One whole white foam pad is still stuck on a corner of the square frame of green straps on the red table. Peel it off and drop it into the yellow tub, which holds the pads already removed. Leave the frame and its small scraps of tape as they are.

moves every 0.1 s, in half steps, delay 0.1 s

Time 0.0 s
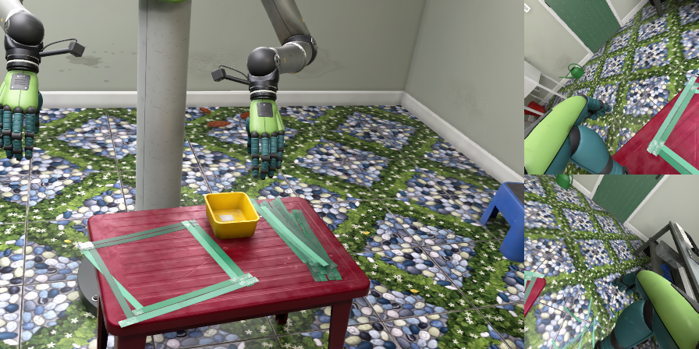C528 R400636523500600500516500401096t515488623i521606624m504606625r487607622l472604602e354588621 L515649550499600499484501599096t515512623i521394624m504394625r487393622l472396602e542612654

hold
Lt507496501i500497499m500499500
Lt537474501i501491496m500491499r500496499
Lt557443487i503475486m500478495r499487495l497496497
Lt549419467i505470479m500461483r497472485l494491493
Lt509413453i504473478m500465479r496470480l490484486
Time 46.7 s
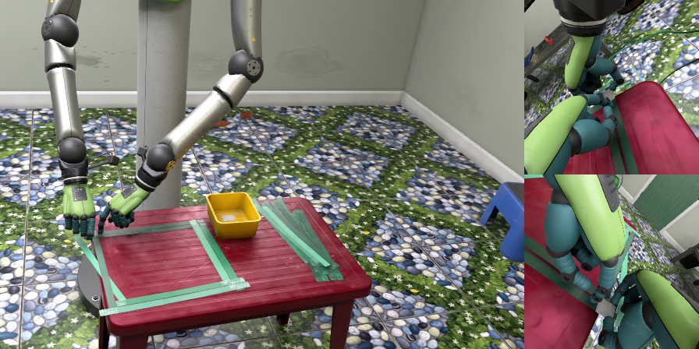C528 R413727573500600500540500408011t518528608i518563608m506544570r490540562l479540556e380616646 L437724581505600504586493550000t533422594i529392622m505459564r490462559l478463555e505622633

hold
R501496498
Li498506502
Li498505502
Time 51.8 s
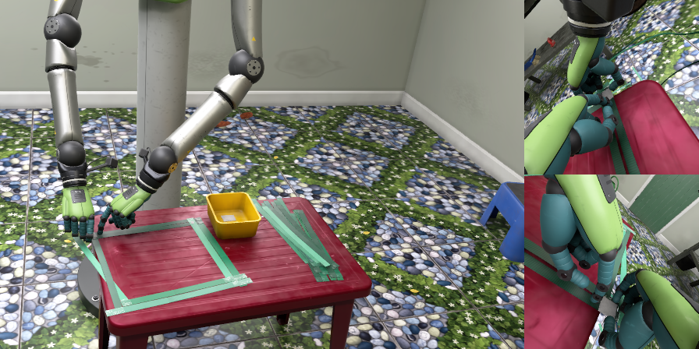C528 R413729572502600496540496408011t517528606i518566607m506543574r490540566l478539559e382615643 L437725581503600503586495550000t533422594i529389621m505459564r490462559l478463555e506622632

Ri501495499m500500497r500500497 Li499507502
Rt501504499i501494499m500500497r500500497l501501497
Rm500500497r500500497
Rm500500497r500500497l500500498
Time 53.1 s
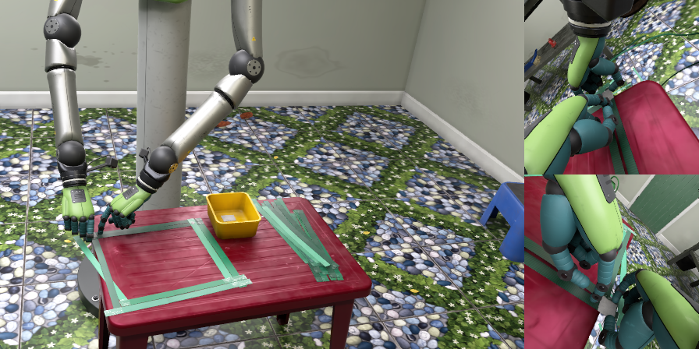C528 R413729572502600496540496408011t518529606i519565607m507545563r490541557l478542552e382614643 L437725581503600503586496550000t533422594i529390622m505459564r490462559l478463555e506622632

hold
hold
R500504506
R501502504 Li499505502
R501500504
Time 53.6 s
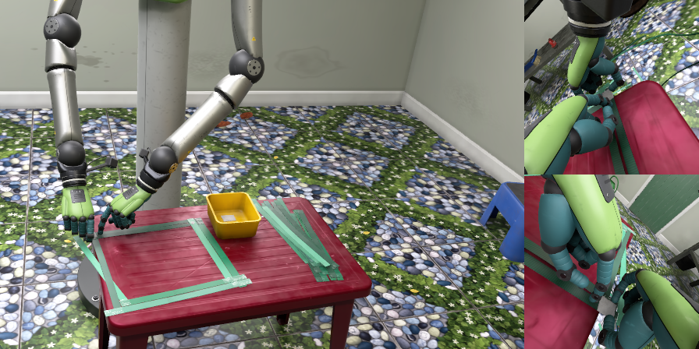C528 R413728572502600496540496408011t518529606i519565607m507545563r490542556l478542551e382615643 L437725581503600503586496550000t533422594i529390622m505459564r490462559l478463555e506622632

R501498502
R502496501 Li499505501
R502494501t501518490i502481488r500501499
R502492499t501516491i502482489m500500501r500501500
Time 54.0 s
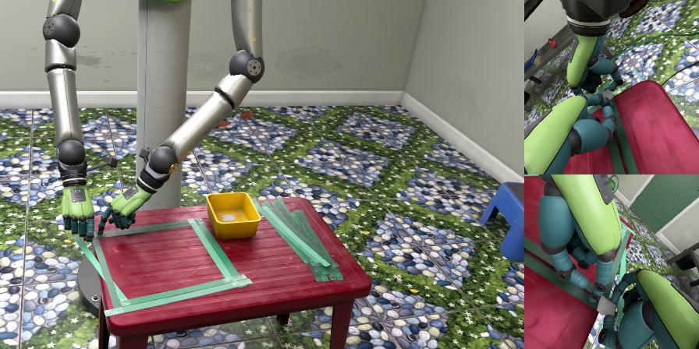C528 R413728572501600497540496408010t518530607i519565609m507545563r490542556l478542551e381615645 L437725581503600503586496550000t533422594i529390622m505459564r490462559l478463555e506622632

R504490499
R504490499 Li498505502
Rt500513493i496485491m500499501r500500501l501499501
Rt500510495i495488493m500499502r500499502
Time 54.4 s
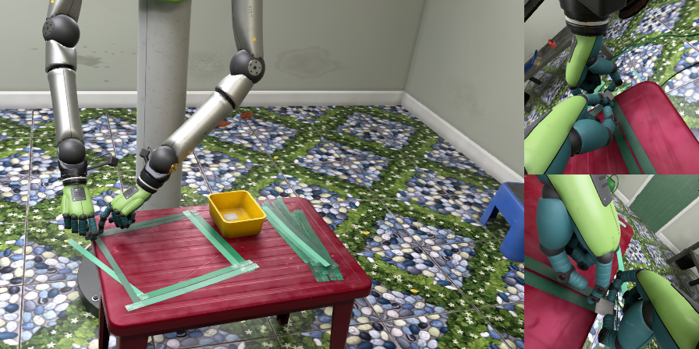C528 R413727572501600497539497408009t519530607i526564609m506545563r490543556l478542551e380617647 L437725582502600503587497550000t533422594i530392621m505459564r490462559l478463555e507622632

Rt501504498i497500502m500499503r500499502l501499502 Li498504502
Rt501500500i498505506m500499503r500499503l500499502 L505514503
Rt501501499m500500504r500499503l500499503
Rt501503498i499500501m500500503 Li499504501
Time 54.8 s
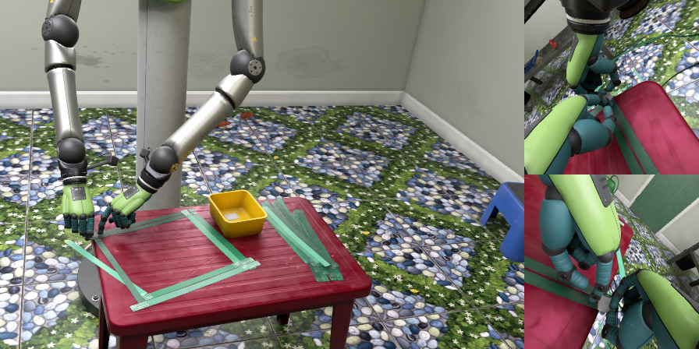C528 R413727573501600497540496408000t517536607i520554605m507544566r490541559l479540553e379617647 L437724581502600503587497550000t533422594i528391622m505459564r490462559l478463555e507622632

Rt501505497i500497499m500500503r500500502l501500502
R497504503t500504499
Rt500501502i500499502m500500505r500499505l500499504 Li499502501
Rt500502502i500498502r500499504
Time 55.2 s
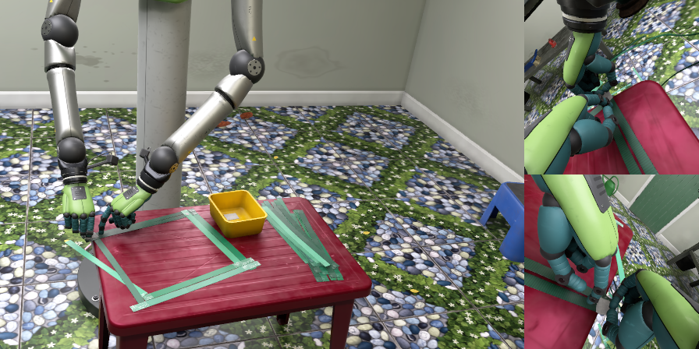C528 R413726572502600497540496408000t518539605i519553606m507544570r490541562l479540556e379617647 L437725581502600503587496550000t533422594i528392622m505459564r490462559l478463555e506622632

R498502499t500503501 Li500502501
Rt500503498i500497498
Rt501510494i502490494m500500497r500501498l501501498
R500500500t500505497i501494497r500500497 L500500500500500500500i500501500
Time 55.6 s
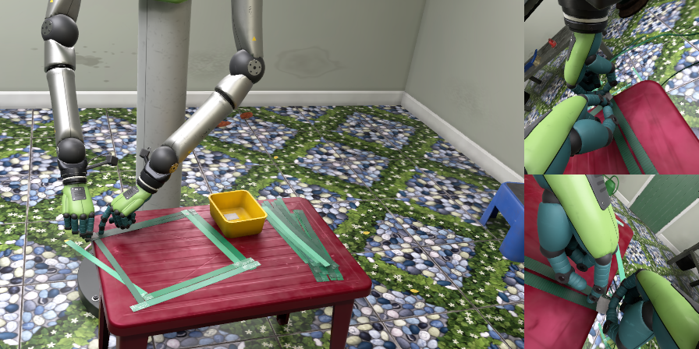C528 R413727572502600497540496408000t518541607i519553608m507544574r490540566l478539560e379616647 L437725581503600503587496550000t533422594i528391622m505459564r490462559l478463555e506622632

Rt500502499i500498499m500500497r500500497l501501497
Rm500500497r500500497l500500498
Rt500502499m500500497r500500497l500500498 Li500499500
Rm500500497r500501498l500501498
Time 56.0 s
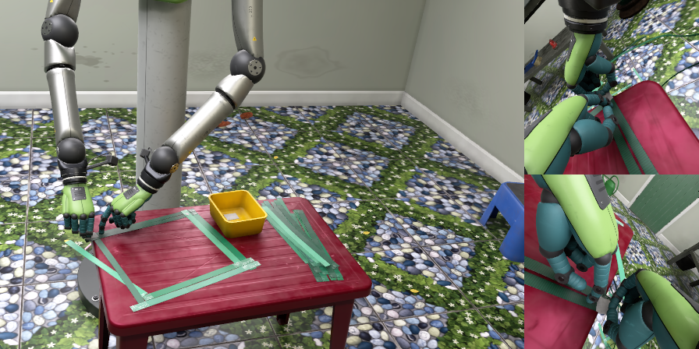C528 R413727572502600497540496408000t517541606i519552608m507544570r490540562l479540556e379616647 L437725582502600503587497550000t533422594i528392622m505459564r490462559l478463555e507622632

Rt500501499 Li500498500
Ri501499499
R502496501t500498500i500503500m500500501r500500501l500499501 L500502500i500499499
R500490500t499489502i498514501m500499503r500500502l501499502 Li501499499
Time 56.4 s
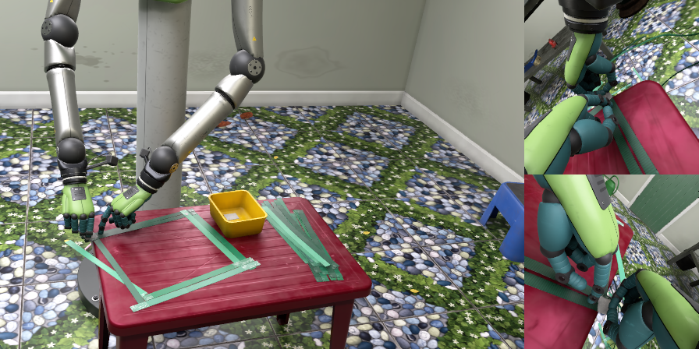C528 R413727572502600497540496408000t517540606i519552608m507544567r490541560l479541555e379616647 L437725581502600503587497550000t533422594i528390622m505459564r490462559l478463555e506622632

R499484496502496501500t498478501i497521500m499500506r500498503l500498503 L500502500
R499482489505492503500t498479502i497522500m499500506r500498503l501499503 L500504500
R498486491505494503500t498486499r500499503l500500502
R499494498504498501500t499495499i499505499l500500502
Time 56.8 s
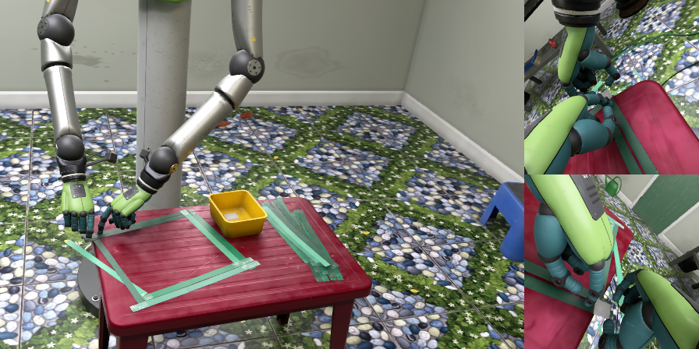C528 R413724571500600498543498410021t515521608i517572608m506543573r490539564l479539558e376616647 L437725581502600503587497550000t533422594i529389621m505459564r490462559l478463555e506622632

Rt501499499r500501501
Rr500501501 Li499501501
Rt501500500
hold
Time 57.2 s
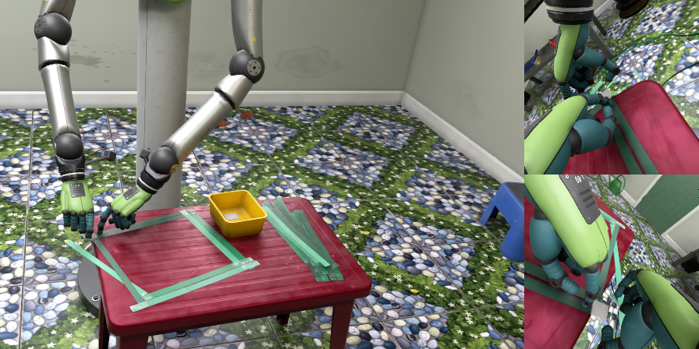C528 R412723571500600500543500410029t516516607i516577607m506543575r490540566l479539560e375616647 L437725581502600503587497550000t533422594i529389621m505459564r490462559l478463555e506622632

hold
R505504505t501505499i501496500 L502498501
R510508509t501506499 L502494501
R512510509i501495501 L506496502i500501500
R509510506t500501500i500499500m500500499 L509498505
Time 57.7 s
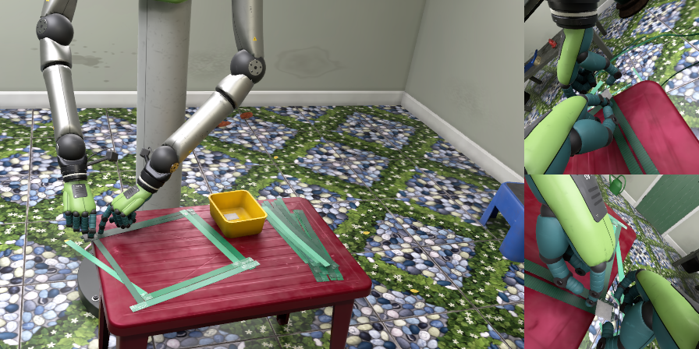C528 R414724572500600500543500410022t517521606i517574607m506543575r490540566l479539560e376616647 L437724582502600503587496550000t533422594i528390622m505459564r490462559l478463555e507622633

R507512506t500506499i500493498m500500497r500500498l500501498 L507500504
R505512503t500501500i500499500m501500500r499500500l501500500 L502504501
R503512503t500502499i501495499m501500500r500500499l501500500 L500506500
R500510500t500498501i499502501m500500502r500500501l500500501 L500504500
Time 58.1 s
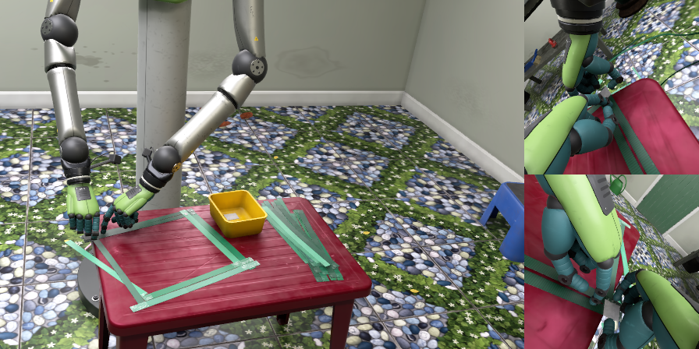C528 R415727573500600500543500410017t517525606i517570607m506543573r490540565l479539559e379616646 L439725582502600503586496550000t533422594i529390621m505459564r490462559l478463555e508622633

R500510500
R498508499
R496506499i500501500 L500502500
Ri500501501
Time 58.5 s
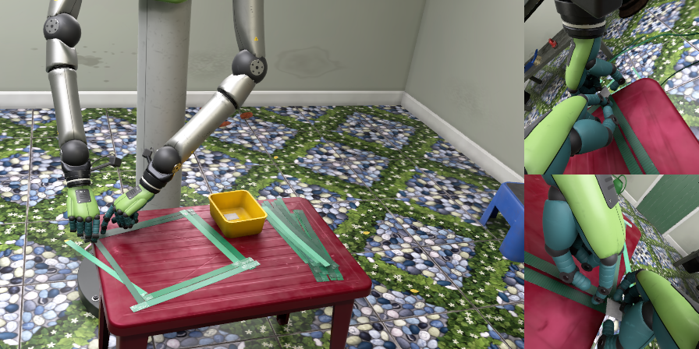C528 R415728573500600500543500410018t516523607i517570607m506543575r490540566l478539560e382614642 L439725582502600503587497550000t533422594i529390621m505459564r490462559l478463555e508622633

hold
Ri499502502
Ri499503503
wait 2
R498504501t501505500i500497502
hold
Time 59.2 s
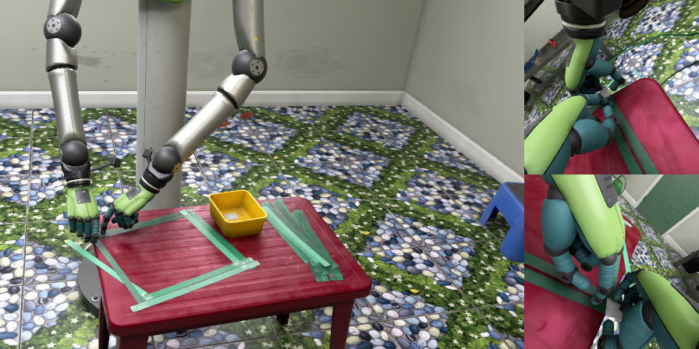C528 R416728573500600499543499410018t516523607i517569606m506543575r490540566l478539560e383614641 L439725582502600503587497550000t533422594i529390621m505459564r490462559l478463555e508622633

Ri500496501 Li501501501
Rt500502500i500496501
Rt500502500i500498501
Rt500498499i500500501 Li499500500
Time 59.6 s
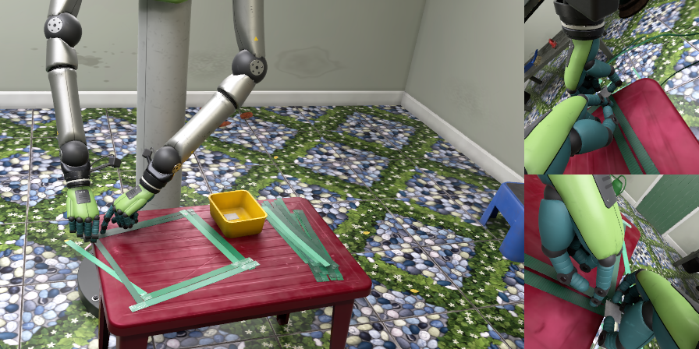C528 R416728572500600499543499410011t517528607i518565607m506543575r490540566l478539560e383613640 L438725582502600503587497550000t533422594i530390622m505459564r490462559l478463555e508622633

Rt500500499i500498500m500500498r500500499l500500499 Li499499499
Rt500502498i500497499m500500497r500500497l501500497
Rt500504498i501496499m500500497 Li499501500
Rt500505498i501495499m500500497r500500497l501501497
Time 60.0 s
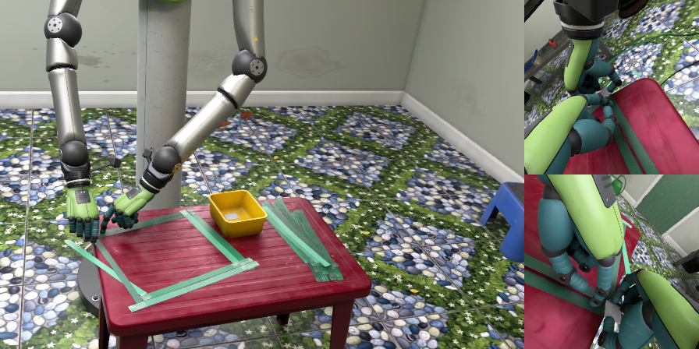C528 R415728573500600500543499410011t518528606i518565607m506543572r490540564l479539558e383613640 L439725583502600503587497550000t533422594i530389621m505459564r490462559l478463555e508622633

Rm500500497r500500497l501500498
Rm500500497l500500498
Ri501494499m500500497r500500497l500500498 Li498502501
Rm500500497l500500498 L501502498
